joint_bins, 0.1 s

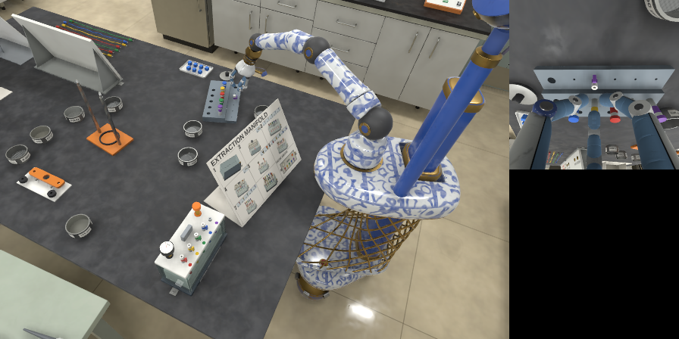R joints 50 65 10 51 7 50 -111, 585 -447 900, 34 0 -94, 46 87 16, 19, tips 0 -18 146, 15 8 147, -16 9 146. Torso joints 575. Base. Camera 426 884 1924, 3 -63 -78, -100 -9 4

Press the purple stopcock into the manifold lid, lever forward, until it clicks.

128 129 128 127 128 128 128 35 128 128 128 128 128 128 128 128 128 128 128 128 128
